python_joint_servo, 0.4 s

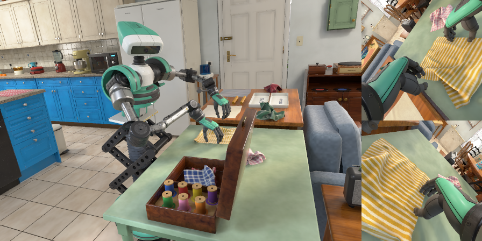R joints 47 34 -61 116 17 -83 59, 477 -47 15, 1 0 -100, 99 10 1, 48, tips 15 15 124, 21 78 125, 4 79 125, -12 79 122, -28 81 110. L joints 65 64 -68 123 54 -59 34, 479 157 80, 0 1 -100, -89 46 0, 20, tips 15 -30 124, 21 -64 125, 4 -64 125, -12 -65 121, -27 -67 109. Torso joints 219. Base. Camera 812 -1269 564, -37 87 -32, 93 36 -9
right.servo_j([0.814, 0.587, -1.068, 2.023, 0.301, -1.447, 1.035])
right.gripper.move(0.048)
right.move_thumb(0.015, 0.015, 0.124)
right.move_index(0.021, 0.078, 0.125)
right.move_middle(0.004, 0.079, 0.125)
right.move_ring(-0.012, 0.079, 0.122)
right.move_little(-0.028, 0.081, 0.110)
left.servo_j([1.137, 1.125, -1.179, 2.152, 0.941, -1.028, 0.588])
left.gripper.move(0.020)
left.move_thumb(0.015, -0.030, 0.124)
left.move_index(0.021, -0.064, 0.125)
left.move_middle(0.004, -0.064, 0.125)
left.move_ring(-0.012, -0.065, 0.121)
left.move_little(-0.027, -0.067, 0.109)
torso.move(0.219)
base.move(0.000, 0.000, 0.000)

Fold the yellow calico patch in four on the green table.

right.servo_j([0.809, 0.587, -1.073, 2.021, 0.292, -1.441, 1.039])
right.move_thumb(0.017, 0.014, 0.125)
left.servo_j([1.122, 1.227, -1.171, 2.243, 1.086, -0.951, 0.374])
left.move_little(-0.028, -0.067, 0.109)
